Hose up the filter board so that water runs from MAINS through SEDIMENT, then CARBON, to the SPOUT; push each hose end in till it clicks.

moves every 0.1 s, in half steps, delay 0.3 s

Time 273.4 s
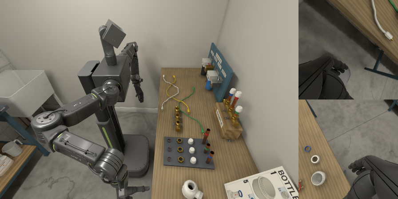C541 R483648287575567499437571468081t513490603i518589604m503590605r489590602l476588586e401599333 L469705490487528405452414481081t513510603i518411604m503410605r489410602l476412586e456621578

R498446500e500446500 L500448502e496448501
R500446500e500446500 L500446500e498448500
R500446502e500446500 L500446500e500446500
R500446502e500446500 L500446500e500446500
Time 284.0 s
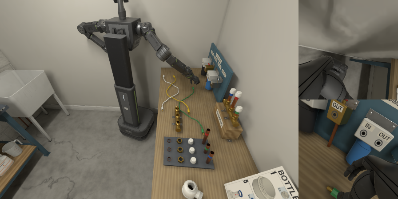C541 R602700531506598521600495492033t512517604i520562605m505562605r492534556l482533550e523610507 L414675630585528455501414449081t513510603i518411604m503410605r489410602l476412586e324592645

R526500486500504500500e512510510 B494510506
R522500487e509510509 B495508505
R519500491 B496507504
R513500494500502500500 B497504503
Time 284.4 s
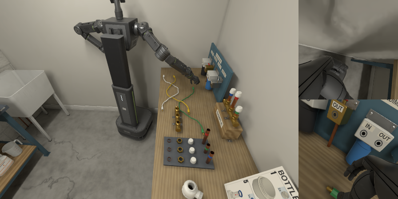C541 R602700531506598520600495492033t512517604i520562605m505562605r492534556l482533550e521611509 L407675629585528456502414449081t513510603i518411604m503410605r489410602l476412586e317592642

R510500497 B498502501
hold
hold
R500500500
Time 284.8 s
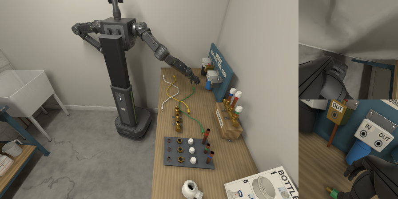C541 R603700531506598520600495492033t512517604i520562605m505562605r492534556l482533550e521612511 L404675629586528457503414449081t513510603i518411604m503410605r489410602l476412586e314592641

hold
hold
hold
R500498500e493508497 L498506500
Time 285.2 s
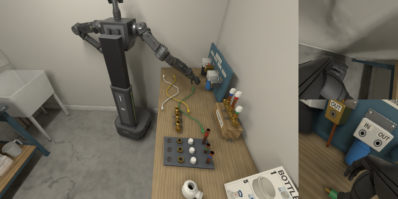C541 R603701530506598520600495492033t512517604i520562605m505562605r492534556l482533550e521612511 L404675628586528457503414449081t513510603i518411604m503410605r489410602l476412586e314592641

Re491512493 L500514500e500514500
R500498502e488514488 L500526500e500526500
Re490516485 L500534502e500536500
Re489516483 L500542502e500542500
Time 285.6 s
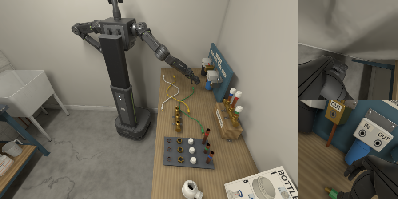C541 R603701530506598520600495492033t512517604i520562605m505562605r492534556l482533550e521613510 L404676628586528457503414449081t513510603i518411604m503410605r489410602l476412586e314592641

Re489516483 L500546502e500546500
Re491516483 L500546500e500546500
Re492514485 L500542500e500542502
R500500500e494512489 L498534500e500532502
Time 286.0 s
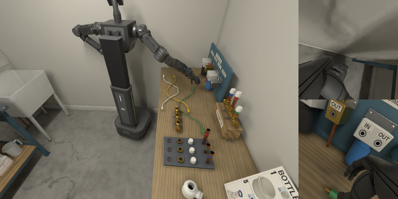C541 R603700530506598520600495492033t512517604i520562605m505562605r492534556l482533550e519615508 L404681628586528457503414449081t513510603i518411604m503410605r489410602l476412586e314599640

L498522500e500522500
Le500512500
hold
hold
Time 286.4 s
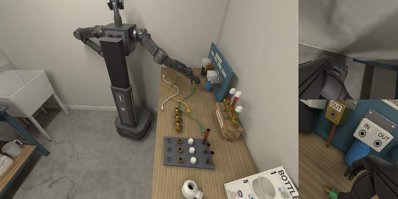C541 R603700530506598520600495492033t512517604i520562605m505562605r492534556l482533550e518617506 L404688628586528457503414449081t513510603i518411604m503410605r489410602l476412586e314605641

hold
hold
R495520497500502500500
R491540493500506500500
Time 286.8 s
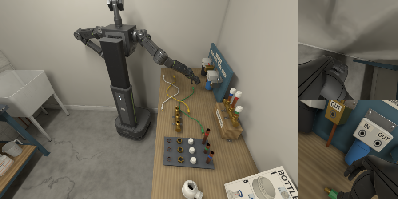C541 R603700530506598520600495492033t512517604i520562605m505562605r492534556l482533550e518618506 L404689628586528457503414449081t513510603i518411604m503410605r489410602l476412586e314605641

R491564495
R494576503500506500500
R499568506
R501550508
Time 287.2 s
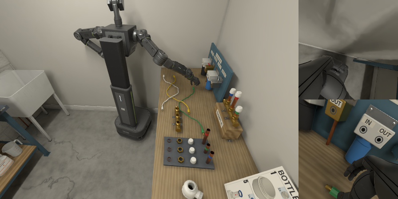C541 R602706529507598520599495490033t512517604i520562605m505562605r492534556l482533550e517622507 L404689628586528457503414449081t513510603i518411604m503410605r489410602l476412586e314605641

R501526506 L500500502
hold
hold
Rt501501500i500499500m500499500
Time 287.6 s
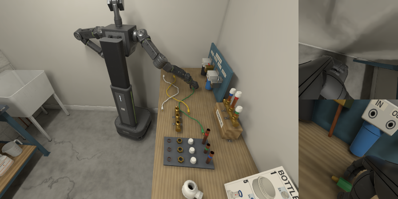C541 R603715530507598520599495488033t512517604i520562605m505562605r492534556l482533550e518629511 L404689628586528457503414449081t513510603i518411604m503410605r489410602l476412586e314605641

Rt501513498i499494499m500494498r500500499l500500499
R500504500t503525493i499488498m500488496r500500497l500500498
Rt504533487i498484496m499484494
Rt503525488i498486495m499487495l501500498
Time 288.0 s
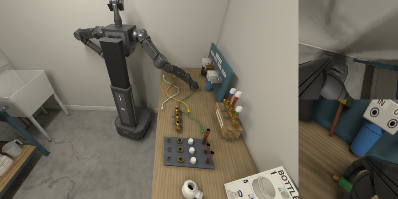C541 R602715530507598520599495488029t512519604i520560605m505560605r492534556l482533550e518629511 L404689628586528457503414449081t513510603i518411604m503410605r489410602l476412586e314605641

Rt502520491i498486496m499488496r500500498l501500498
Rt501513495i499489497m500491498r500500498
Rt501515494m500490497r500500498l500500498
Rt502519491i499487496m500489496r500500498l500500498
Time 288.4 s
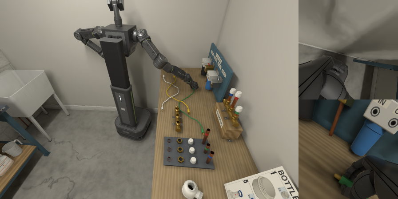C541 R603715530507598520599495488012t513531602i519556604m505555603r492534553l483533548e518630511 L404689628586528457503414449081t513510603i518411604m503410605r489410602l476412586e314605641

Rt502523489i499486495m500488495r500500498
Rt503524488m500487495r500500498l500501498
Rt503526487i499483494m499485494r500501498
R500498500500502500500
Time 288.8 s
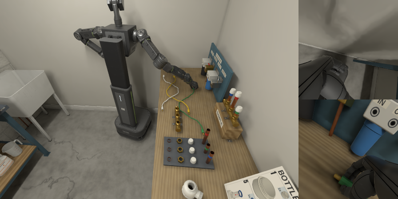C541 R603715530507598520599495488013t513530602i519555604m505555604r492533550l482533545e518630511 L404689628586528457503414449081t513510603i518411604m503410605r489410602l476412586e314605641

R500488500504508501500
R500474502509516505500
R501454506518528511500t502521491i497488496m501489495r500501499l500501499
R500438512522538515500t502519493i497490497m501490496
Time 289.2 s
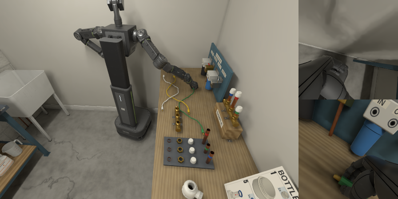C541 R603715530507598520599495487012t513529603i521554604m504554604r492534548l482534544e517630511 L404689629586528457503414449081t513510603i518411604m503410605r489410602l476412586e314605641

R501430522525544518500
R501430532525548520500t502521491i499489496r499501499
R502434542525550520500t503524489i499487496m499488495e507482495
R503440548523552521500t504527487i499486495m499486494e518478499
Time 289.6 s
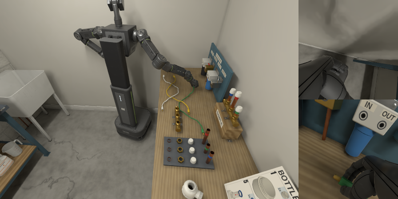C541 R603707532505595530595505469013t513529603i519554605m505554604r492535547l482535543e515628508 L404689628586528457503414449081t513510603i518411604m503410605r489410602l476412586e314605641

R504442552521552521500t505528485i498485494m499485493
R504444552519552521500t505530485i497484494m499483493
R505440550517554520500i497484494
R507440547515554520500
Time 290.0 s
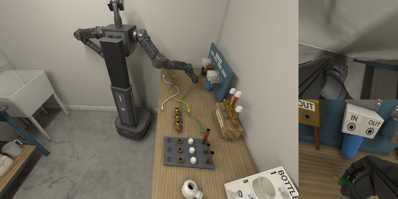C541 R603696539504591541581521445012t512529603i520553605m505554604r491536547l482535543e516625508 L404689628586528457503414449081t513510603i518411604m503410605r489410602l476412586e314605640

R511442545513556518500
R517446548513556518500e554470522
R524452551511556517500e569452528
R528462554509556517500t507530484m502483491e580438536
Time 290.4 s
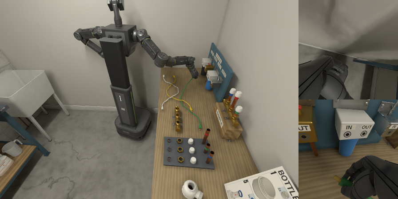C541 R604687547508588548558535426012t511529603i519553605m503554605r491536547l482535543e521624510 L404689628586528457503414449081t513510603i518411604m503410605r489410602l476412586e314605640

R537472555508558515500e584436548
R542482552508558513500e588436560
R551492543506560513500e583440570
R555498532506558511500e579444579
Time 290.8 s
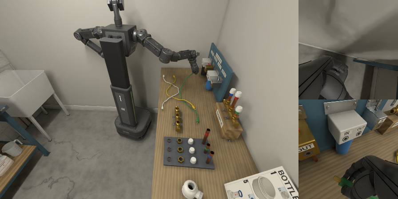C541 R609680556515586549529543415012t510529603i519552605m508554605r491536547l482535543e532616515 L404689628586528457503414449081t513510603i518411604m503410605r489410602l476412586e314605641

R554502520503550510500t511530485i498487495m495481491e568454577
R546504511503538506500e551464567
R531504503502522502500t513530484m497480490e533478546
hold
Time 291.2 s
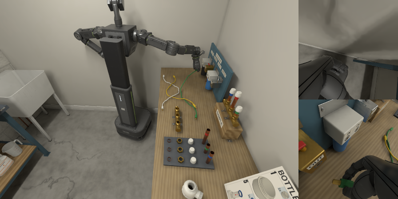C541 R618680562525586545498547412011t507530603i519551604m507555605r491536547l482535543e545607527 L404689629586528457503414449081t513510603i518411604m503410605r489410602l476412586e314605641

Ri499485494m504484492
R498498498500502500500
hold
Rt502531483i497484493m498486492
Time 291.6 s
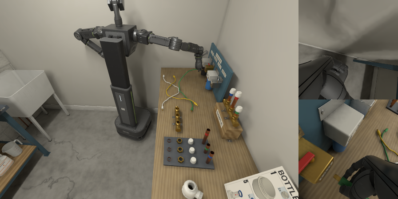C541 R622680562528585544489548413012t515528604i519553605m502551604r491536547l482535543e549604533 L404689629586528457503414449081t513510603i518411604m503410605r489410602l476412586e314605640

hold
hold
R502496500
R506494501
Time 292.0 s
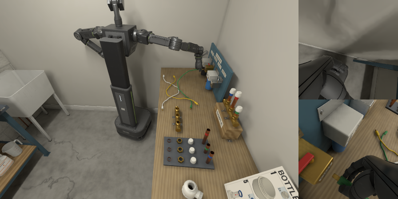C541 R622680562528585544489548413012t515529603i520553605m505553605r491536547l482535543e549604533 L404689629586528457503414449081t513510603i518411604m503410605r489410602l476412586e314605640

R508494501
R510496500
R512496498
R512498498
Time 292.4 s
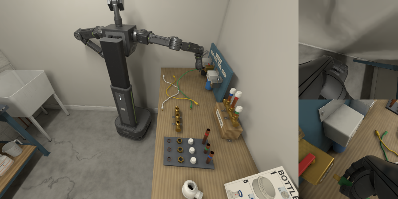C541 R623680562528585544489548413012t514529603i520553605m504553605r491536547l482535543e550604534 L404689629586528457503414449081t513510603i518411604m503410605r489410602l476412586e314605640

R508496499
R504498499t504530484i498484494m500484491
hold
hold
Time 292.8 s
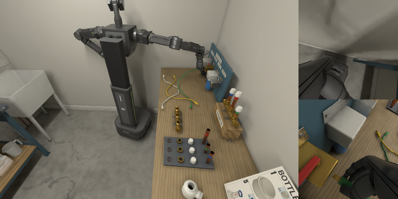C541 R625680562528586544489548413012t514529603i520553605m504553605r491536547l482535543e551603536 L404689629586528457503414449081t513510603i518411604m503410605r489410602l476412586e314605640

hold
hold
hold
R496496499
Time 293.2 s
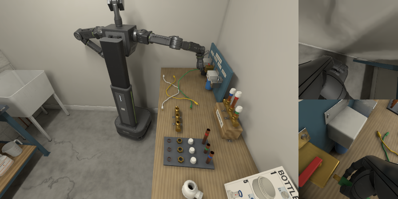C541 R625680562528585544489548413012t513529603i520553605m502552604r491536547l482535543e551603536 L404689629586528457503414449081t513510603i518411604m503410605r489410602l476412586e314605640

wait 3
R498500500
R498502502t503530484m503483491
hold
R498502500
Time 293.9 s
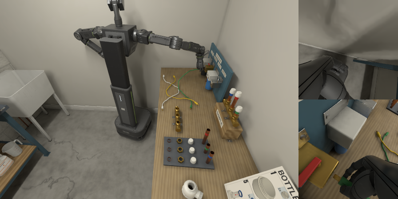C541 R625680562528585544489548413012t513529603i520553605m502552604r491536547l482535543e551603536 L404689629586528457503414449081t513510603i518411604m503410605r489410602l476412586e314605640

R500500498m495484492
R504500497
Rt507524490i497490497m495486494
R502498500t508521491i497492497
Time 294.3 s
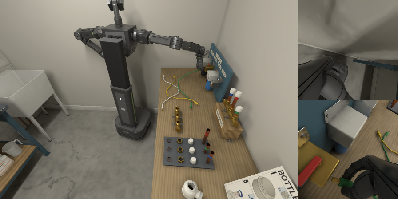C541 R625680562528585544489548413011t509529603i521551604m509554605r491536547l482535543e551603536 L404689629586528457503414449081t513510603i518411604m503410605r489410602l476412586e314605640

Rt509521491
Rt508525489i498489496m499484492
Rt507528487i499486495m500483491
Rt506530484i499484494m500482490
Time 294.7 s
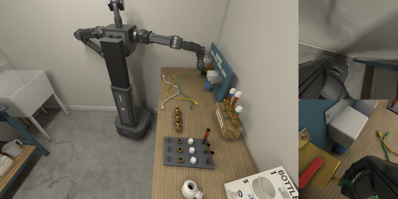C541 R626680562528586544488548413013t512529603i519553605m505554605r491536547l482535543e551603537 L404689629586528457503414449081t513510603i518411604m503410605r489410602l476412586e314605640

hold
Rt504528486i497485495m496485493
Rt504529485i497485494m495485492
Rt504531484m495484492
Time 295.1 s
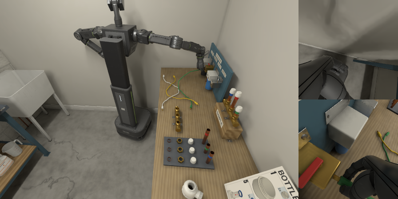C541 R626680562528586543488548413012t514529604i521553605m510553604r491536547l482535543e551603537 L404689629586528457503414449081t513510603i518411604m503410605r489410602l476412586e314605640

R500498500500502498500m496483491
R504498501499506496500t504525488i498487495m497486493
R506498501t504523490i498489496
R508498501t505526487i498487495m500484492
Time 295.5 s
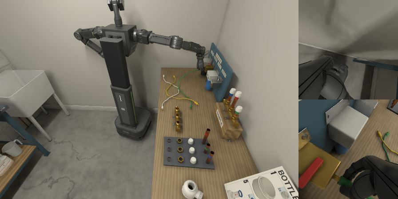C541 R626680562528585543488548413012t513529603i520553605m506553605r491536547l482535543e551603537 L404689629586528457503414449081t513510603i518411604m503410605r489410602l476412586e314605640

R508498501t506529485i497485494m500483491
Rt506530484i497484494
R506500501i498484494
hold
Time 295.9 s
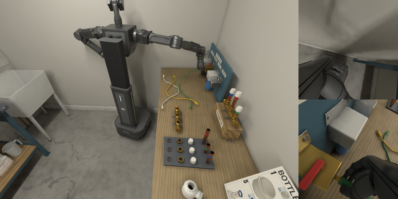C541 R627680562531585542487548413012t513529603i519553605m506553605r491536547l482535543e552603539 L404689629586528457503414449081t513510603i518411604m503410605r489410602l476412586e314605640

hold
R506498499
hold
hold
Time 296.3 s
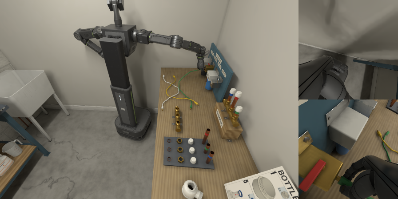C541 R628681562531585542487548413012t514529603i520553605m509553604r491536547l482535543e552603539 L404689629586528457503414449081t513510603i518411604m503410605r489410602l476412586e314605640

R502498502
hold
hold
R500500500t503519492i499490497m497489495
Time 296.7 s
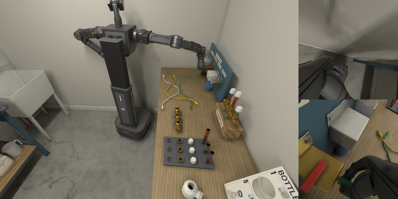C541 R628680562531585542487548413012t514529603i520553605m509553604r491536547l482535543e552603540 L404689629586528457503414449081t513510603i518411604m503410605r489410602l476412586e314605640

R498500502t500503499i500498499m499498499
Rt500499500i500501500m500501500
R497502505t500499500i500501500m501501500
R495506507500502502500t500498500i499502500m501501500
R491508509501502506500t500499500i499500500
R488512512501502510500t500498500i499501500m500501500
R486512512501502510500t500497500m499500500r500500501l500500501
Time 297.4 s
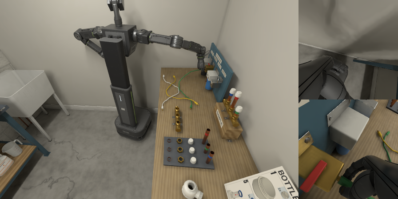C541 R628681562531585543487548413016t514527604i520555605m509555605r491536547l482535543e553603540 L404689628586528457503414449081t513510603i518411604m503410605r489410602l476412586e314605640

R489510510501502508500t499497501r501497503l500499503
Rm499500500r500498505
Ri501500500m499500500r500499503l501498504
Rt499502500i501497500m498497500r500500506l501499505
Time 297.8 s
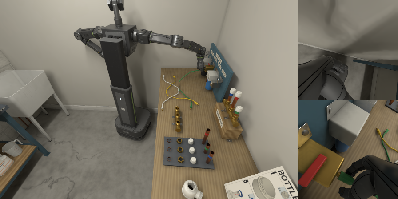C541 R626683564527586543484548414019t514525604i519556605m508556605r491536547l482535543e554602543 L404689629586528457503414449081t513510603i518411604m503410605r489410602l476412586e314605640

Rt499505500i501495500m498495500
Ri500495500
Rt500504500i500495500m499495500
Rt500504500m500496500
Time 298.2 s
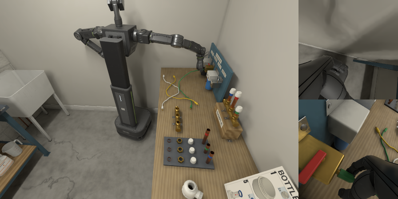C541 R626683564526586543483548414019t513524604i520555605m506555605r492533554l482533549e554602543 L404689629586528457503414449081t513510603i518411604m503410605r489410602l476412586e314605640

Rt500504500i499500500m500496500
Rt500504500m500495500
Rt500505500m500495500
Rt500505500m500495500
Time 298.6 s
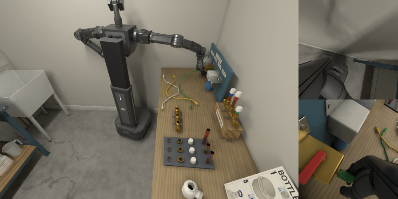C541 R626684564526587543483548414009t512529604i521551606m505549605r492533556l482533550e554602543 L404689629586528457503414449081t513510603i518411604m503410605r489410602l476412586e314605640

Rt500505500i500499500
Rt501510496i499493498m499496498r500500499l500500499
Rt504526485i498484494m499489492r500500498l500500498
Rt507537471i497477489m498481486r500500497
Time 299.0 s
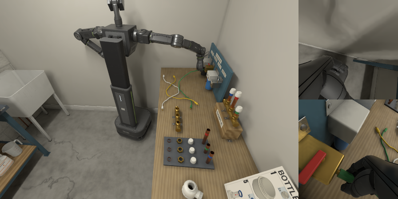C541 R626683564526586543483548414001t513534605i519552606m505544605r492533556l482533550e554602543 L404689629586528457503414449081t513510603i518411604m503410605r489410602l476412586e314605640

Rt507537468i496476487m499480485l501500498
Rt506531476i497479490m500487492r500500498l501500498
Rt507532473i497477488m499488492r500500498
Rr500500498l500500498
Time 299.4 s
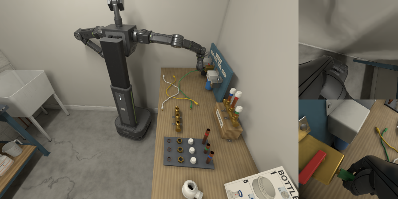C541 R626684565526586543483548414000t514544601i519548604m504536600r492533553l482533548e554602543 L404689629586528457503414449081t513510603i518411604m503410605r489410602l476412586e314605640

Rr500500498l500500498 L498500498
Rr500500498
R497498496500502500500r500500498l500500498
R500498498500506498500r500500498
R504498497500508498500r500500498l500501498
